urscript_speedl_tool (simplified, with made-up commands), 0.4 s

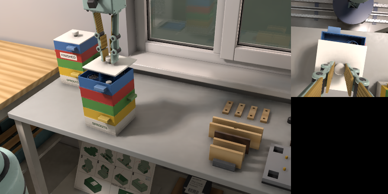R -141 470 1053, 0 100 0, -87 0 50, 28. Base. Camera 739, -2 52 85, 100 3 0

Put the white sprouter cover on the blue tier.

speedl(in_tool([0.032, 0.000, 0.006, 0.00, 0.00, 0.00]), a=5)
rq_move(223)
set_base([0.000, 0.000, 0.000])
